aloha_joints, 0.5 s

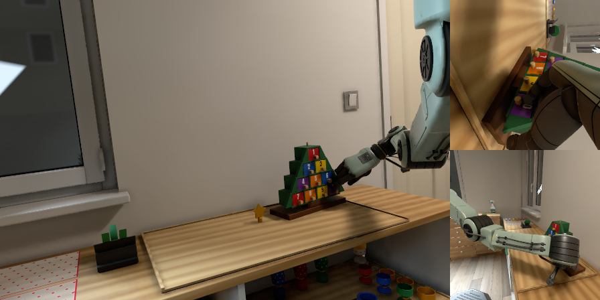R joints 102 57 39 58 -96 -149, 119 -744 88, 43 -60 -67, 81 59 0, 41, tips 20 14 149, 20 97 150, 8 52 90, -13 48 79. Torso joints 513. Base. Camera 372 509 391, 16 -98 -10, -98 -15 -10
[1.787, 1.000, 0.673, 1.009, -1.682, -2.593, 0.35, 0.020, 0.014, 0.149, 0.020, 0.097, 0.150, 0.008, 0.052, 0.090, -0.013, 0.048, 0.079, 0.513, 0.000, 0.000, 0.000]

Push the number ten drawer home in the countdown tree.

[1.794, 0.975, 0.722, 1.014, -1.698, -2.574, 0.32, 0.020, 0.019, 0.149, 0.019, 0.093, 0.150, 0.008, 0.052, 0.090, -0.013, 0.048, 0.080, 0.513, 0.000, 0.000, 0.000]
